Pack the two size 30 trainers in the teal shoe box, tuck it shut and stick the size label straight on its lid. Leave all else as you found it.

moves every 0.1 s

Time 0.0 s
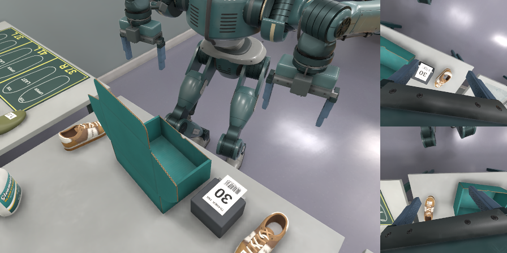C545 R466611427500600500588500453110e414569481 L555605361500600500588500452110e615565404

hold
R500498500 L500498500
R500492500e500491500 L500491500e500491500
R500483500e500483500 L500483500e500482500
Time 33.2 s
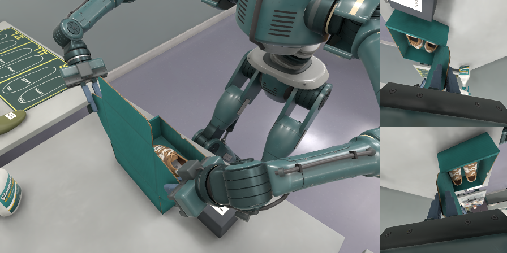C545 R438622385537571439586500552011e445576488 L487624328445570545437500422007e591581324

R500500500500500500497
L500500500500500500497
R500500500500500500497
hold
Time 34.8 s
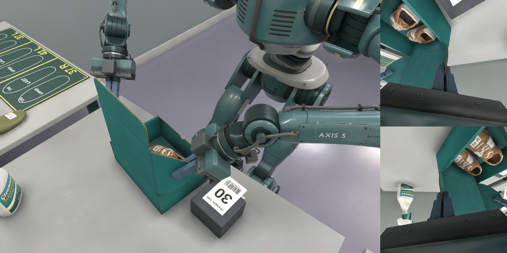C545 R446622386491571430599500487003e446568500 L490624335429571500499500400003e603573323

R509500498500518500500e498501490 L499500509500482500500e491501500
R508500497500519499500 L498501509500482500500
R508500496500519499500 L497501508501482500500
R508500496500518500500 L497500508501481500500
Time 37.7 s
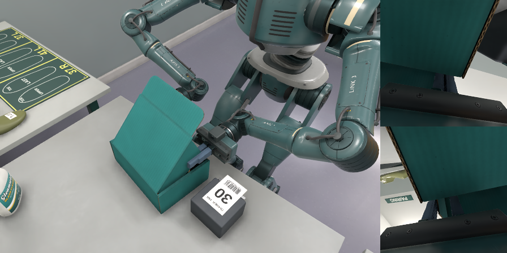C545 R463636390423502436564497423026e453600468 L496638352426501433567503426002e576602335

hold
R501501502500501500500
R512502511500505501500e508517503
R523502521500508503500e516532507
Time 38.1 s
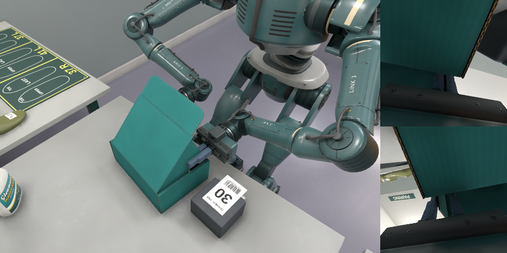C545 R467637393420501439561498420026e455603468 L496638352426501433567503426002e576601335

R527502525499509504500e521537508
R524502525499510504500e524538514
R505502526500513501500e520531524
R482501526502513499500e511517533
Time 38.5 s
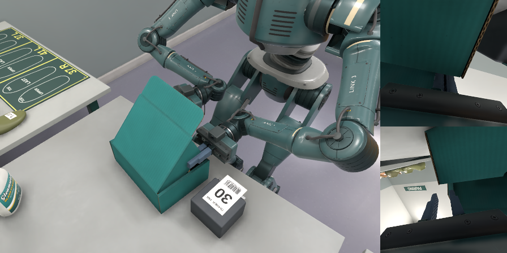C545 R473638403412498452548500412026e464619475 L496638352426501433567503426002e576601335

R464497521504504502500e497499546
R454493514506494505500e488483556
R452490510509489505500e484470554
R456488507511488505500
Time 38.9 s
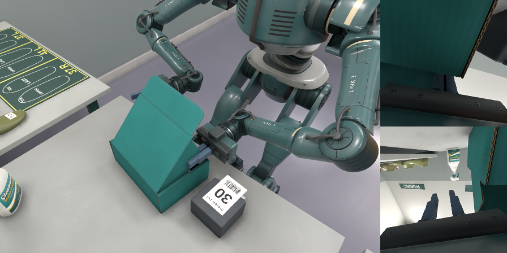C545 R452634411415498447552513416026e460613497 L496638352426501433567503426002e576602335

R465484501513489504500
R475481496515491502540
R483479492516492501540
R489479489516492501540
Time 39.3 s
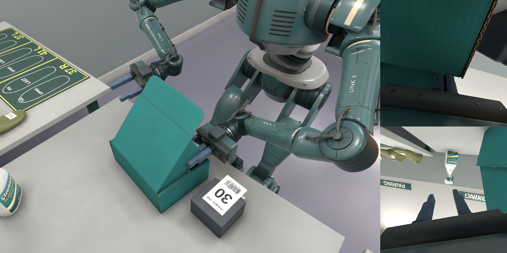C545 R442625408424508436563533430046e454597508 L496638352426501433567503426002e576602335

R493478487517493501534
R495478487517494500500
R497478486517494500500
R499477485517494500500e490476492
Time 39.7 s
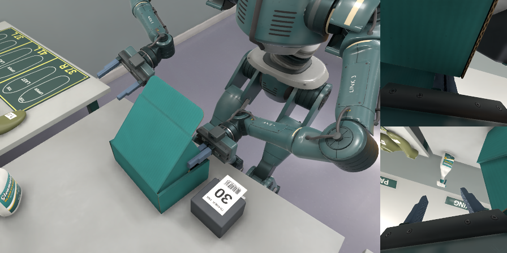C545 R440615402430525433569550447075e451588509 L496638352426501433567503426002e576602335

R502478484517493500500e491478487
R504479484518493500500e492481484
R506481484518494500500e491482481
R509482482517494500500e491481475
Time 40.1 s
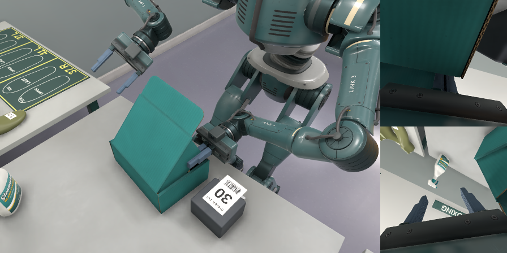C545 R443606395437542435573562470075e447578502 L496638352426501433567503426002e576602335

R512484481517493500500
R514486481517492500500
R517488480517492500500
R520489478516492500500
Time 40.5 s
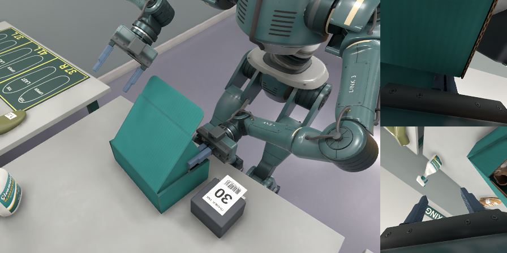C545 R450600386444558441574567496075e445570488 L496638352426501433567503426002e576602335

R524491477516491501500
R528494476516491501500
R532496474516491501500e507481453
R534498473516490501500
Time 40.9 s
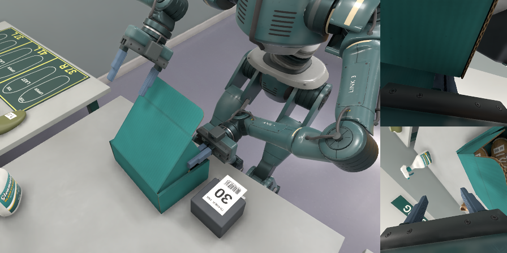C545 R463597376451571449571567524075e446563468 L496638352426501433567503426002e576602335

R536499473515490500500
R537499473515490500500
R537500474515490501500
R537503477514491500500
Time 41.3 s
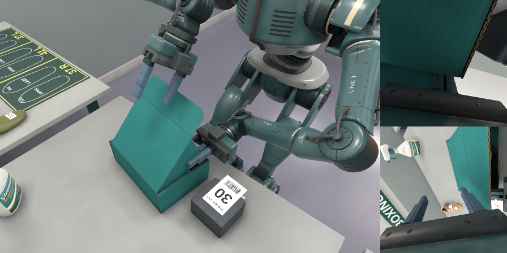C545 R480597364457581460564558549075e455557447 L496638352426501433567503426002e576602335

R530511492510494498500
R521519506507497496500
R514527510508500491500e501511496
R509531507510500487500e499513499
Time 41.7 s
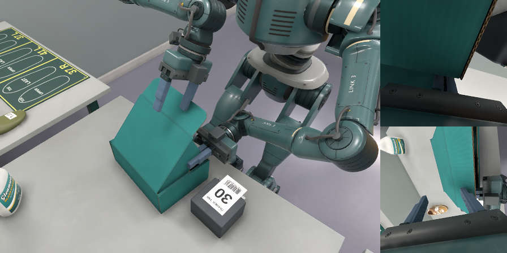C545 R489605366466590471567545559075e459559440 L496639352426501433567503426003e576602335

R503535502511500486500e499519499 L500500499500499499507
R496537498511500487500
R489534492511500487500
R486528489510501488500
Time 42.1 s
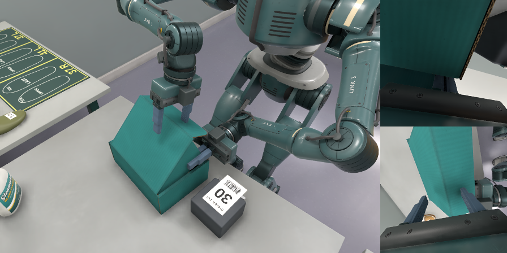C545 R487618365487599489574517565076e459567438 L496639351426502433567502426003e576602335

R489518492505501493500
R494508496
R497504499499501501500
R497503499 L500499501
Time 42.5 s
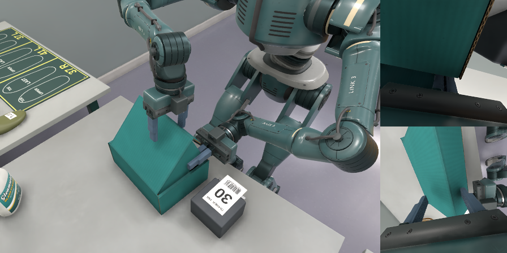C545 R486621363492599492575511566076e460570437 L496639351426502432568502426002e576602335

R498503499500501501500
R502503503502500497500
R506502507505499493500
R507501510507500492500
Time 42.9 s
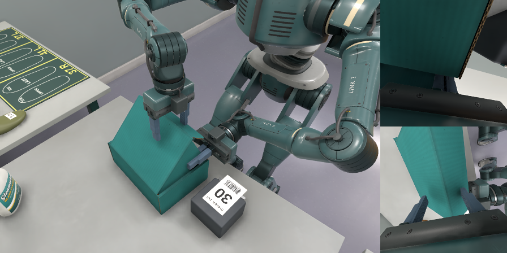C545 R488621365499600499574501567076e461571437 L496638352426502432568502426002e576602335

R508501510508500492500 L500499500500500501524
R505501506
R502501502501500499500
R500501501500500500500
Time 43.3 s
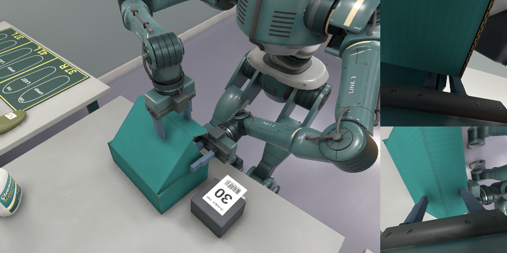C545 R490621368505600505574493567075e461572436 L496638352426501432568503426026e576602335

hold
hold
L502501502
L512502511498496500500e504515508
R499500500 L522502520497491501500e508531517
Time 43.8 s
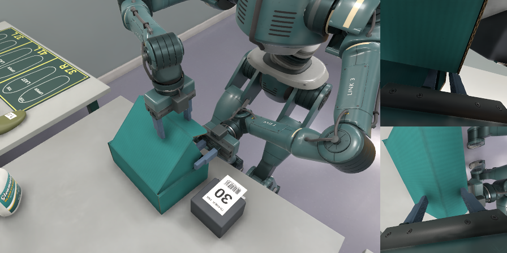C545 R490621368505600505574493567076e461572436 L499639355429500429571501429026e577605336

L526502523497489501500e510537522
L527502519497488501500e512536523
L525501501500487499500e519527516
L522500479503487498500e529515505
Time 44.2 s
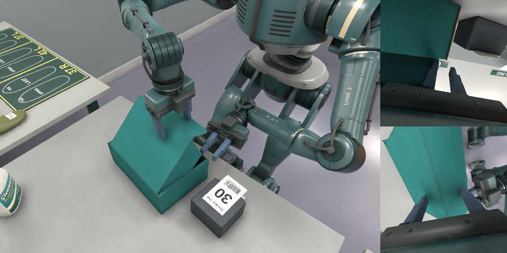C545 R490621368505600505574493567076e461572436 L511639359444500417583500444026e583619345

L515497462506496500500e544501491
L508494453507506503500e552484479
L504491450508510503500
R500501500 L499490451509511501500
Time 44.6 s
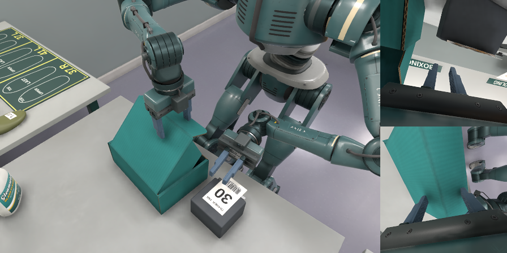C545 R490621368505600505574493567076e461572436 L514636338438508422578509439026e603613337

R501504501498500502500 L490489456511510497500
R503507502497500504500 L482488461512508493540e515463482
R504508503496500504500 L477488468512507489540e503467485
R504507503496500504500 L475489474512506487540e494473488
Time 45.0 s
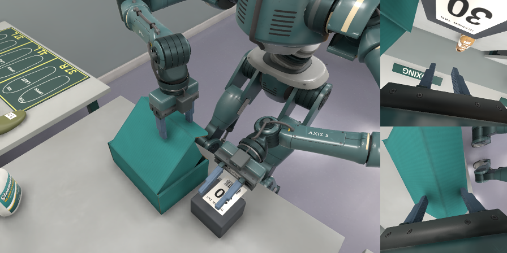C545 R491623369500600500574500567076e460572438 L506631321432529433572512432042e611597329

R503507503496500505500 L474489480512506486533e486476490
R503507502496500505500 L473489483511505486500e481475490
R503507502496500504500 L473491486511505486500
R502508502496500504500 L473493489511504486500
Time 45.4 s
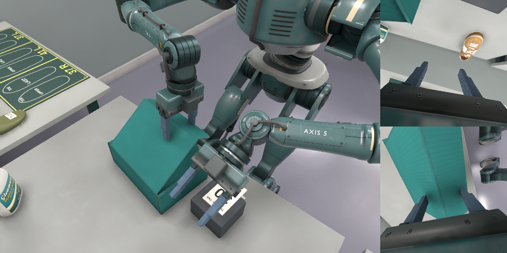C545 R493626370494600494574508567076e459573439 L495627315435550444569509428070e603587325

R502508502496500505500 L474494493512504486500
R502507502496500505500 L475496497513505487500
L476500501513504488500
R500502501 L476503504514504488500
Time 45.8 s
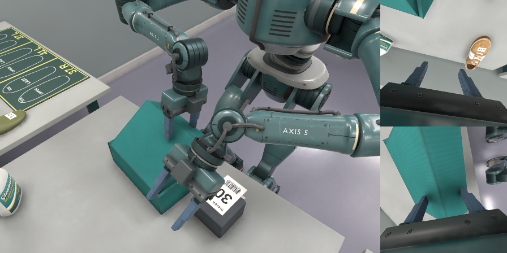C545 R493628371489599489573516566076e458574440 L483626313445574462565510425070e590580324

R500501500 L477506509515504489500
L479509514515504490500
L481512520516504491500
L481515524517503493500
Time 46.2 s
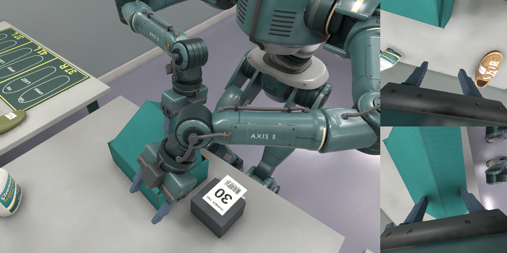C545 R493628371489599489573515566076e458574440 L473629320455588485563519424070e575578328

L483519527517503493500
L483520529517503494500
L484522529516502494500
L485524527515502493500
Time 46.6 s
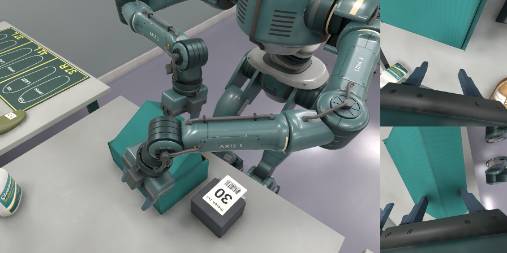C545 R493628371489599489573515566076e458574440 L466639333464593510562532428070e562583335

L490531520513502494500
L497535513509502495500
L506528511507503495500e491509510
L511516512506503494500
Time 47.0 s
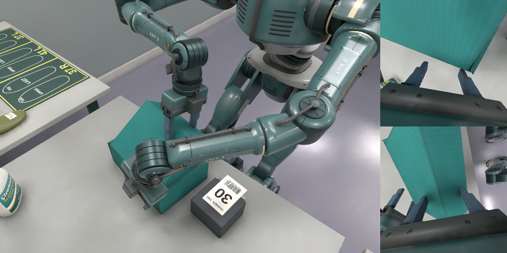C545 R493628371489599489573515566076e458574440 L466651340473593525562536431070e554589342

L509506507503502496500
hold
hold
hold
R497502498497500504495 L502501501
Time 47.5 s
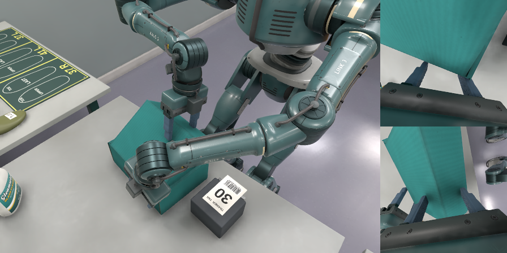C545 R493628371489599489573515566076e458574440 L467652341475593527562536431070e554590342

R495503497494500507500 L503501502
R495503497493500507500 L503501502
R495503496493500507495
R495503495493500508500
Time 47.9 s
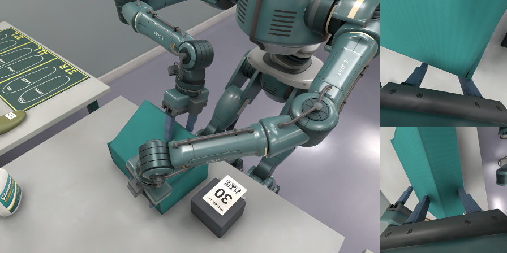C545 R492629370479596480571529564066e458574441 L468652342475593526562536430070e555590341

R495503496494500508495 L500501501
R497505498494500507500
R499507500495500506495
R500505500497501504500
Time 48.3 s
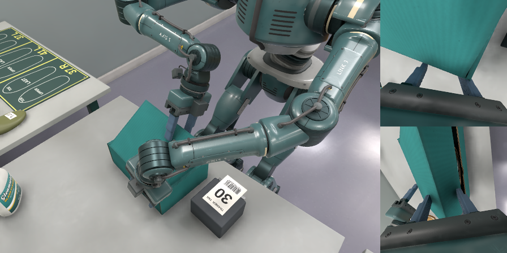C545 R491631369470591472567541562057e458574441 L468652342475593526562536430070e555590341

R499503500499501502495
hold
R499502500500500500495
R499503500499500501500
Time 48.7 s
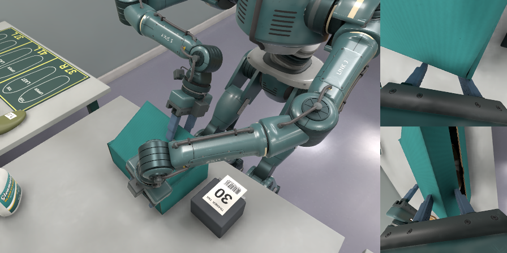C545 R491632369468590472567543561050e458575441 L468652342475593526562536430070e555590341

R501511502495499506497e501503499
R503518503491499510500e502506498
R503515502493499508500
R502509502497499504522
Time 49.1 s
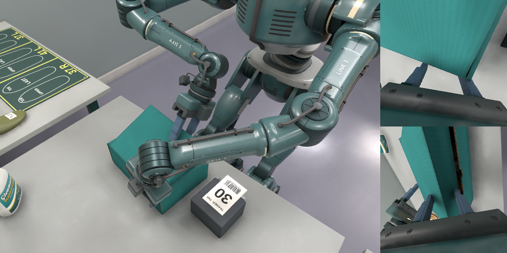C545 R492636370459583463561555557048e459576440 L468652342476593526562536430070e555590342

R505509504501500498500
R508512507505500494500
R506510506509500491500
R505508505510500489500 L500500500
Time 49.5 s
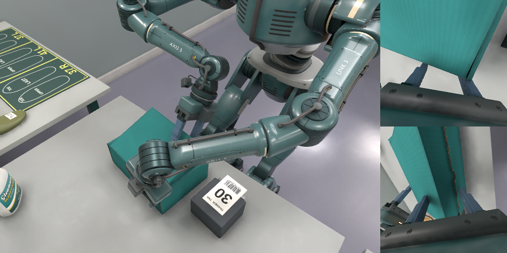C545 R494640372465588468564547560070e459578440 L468652342476593527562536430070e555590342

R504508504508500490500
R504511504506500493500
R503515503504500496500
R502517502
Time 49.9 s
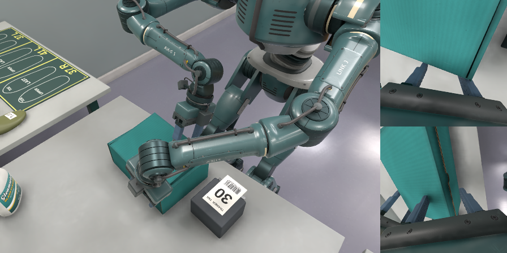C545 R496644373475594476569535564070e459581441 L468652342475593527562536431070e555590341

R501511502
hold
hold
hold
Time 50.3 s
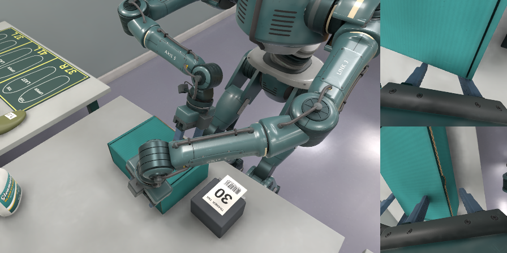C545 R496647374475594476569535564070e459582441 L468652342475593526562536431070e555590341

R496481500501500499500
R490463501501500497495
R478463503500499492500
R466473505501499489495 L499496500
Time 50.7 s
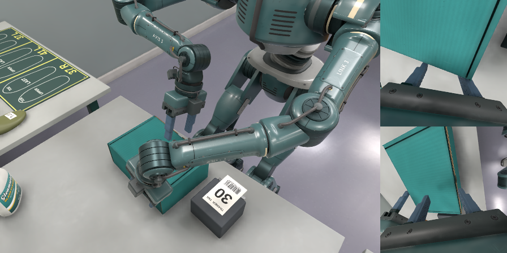C545 R489634375483596477571528565061e455577447 L468652342475593527562536431070e555590341

R460479505501499487500 L497478498496499502500
R460480505501499487495 L498459498491498505495
R460480506501499487500 L506461502487502505500
R459480506502498487495e493494520 L516474508485507503495
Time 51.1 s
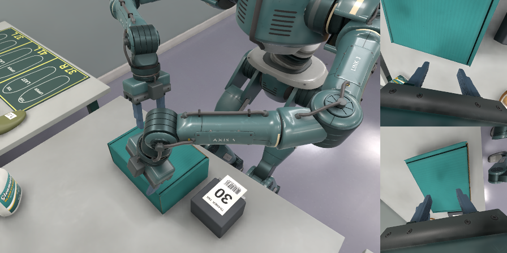C545 R471625377503598479573512567052e449574460 L470638342470595512559528424065e561584336

R459481506502498487500e495493516 L520482511484508501495
R463481506501499488495 L521485513484509501500e517483488
R477488504500499493500 L522486513484510501495
R493497501500500498495 L522486513484509500500
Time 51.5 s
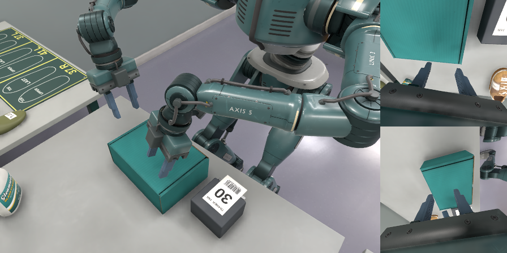C545 R458618379518596481573500568042e447572465 L479631347469595492547508412055e569577330

L521486513484509500495
R501500499500500500495 L521487512484509500500
R500500500 L521489511484509500495
R500500500500500500495 L521492509483509500500
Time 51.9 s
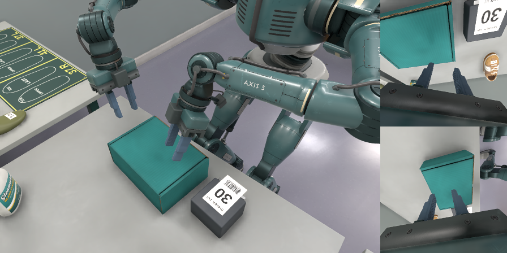C545 R458618379518596481573500568032e447572465 L489625352466590473535485407045e572572328

L521494508484509500495
R500500500500500501495 L521496507484509500500
L520499506484509500495e502492499
R500500500500500500495 L520501505484509500500
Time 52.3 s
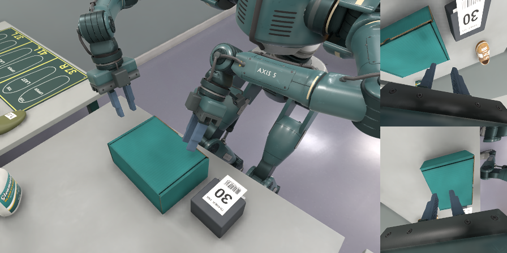C545 R458618379517597481573500568022e447572465 L498624355460581457522462410035e574568327

L520502504483509500497
R500500500500500500495 L521505503484509500500
L520507502484509500500
R500500500500500500495 L520509500484508500500
